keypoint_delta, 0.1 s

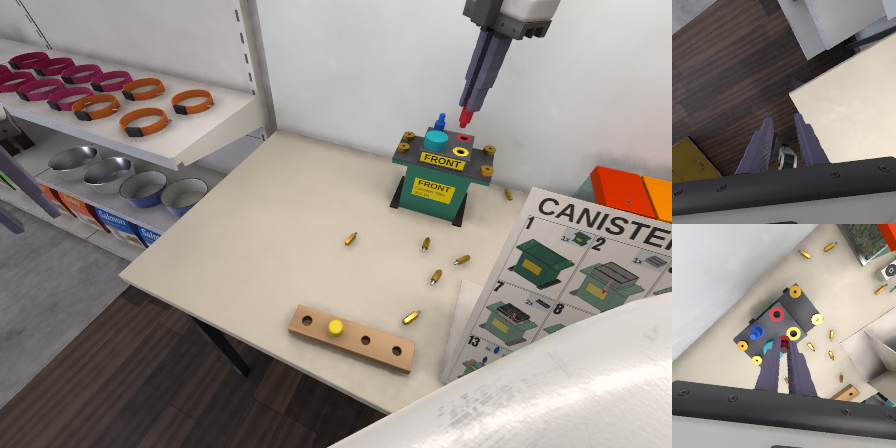R 246 245 512, -1 100 1, 30 1 -95, 12. L -452 312 292, 0 100 0, 72 0 69, 34. Base. Head -23 49. Camera 510, 0 75 66, 100 0 0

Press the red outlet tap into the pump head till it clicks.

R518517522505500489498500511 L500500500 B500500500
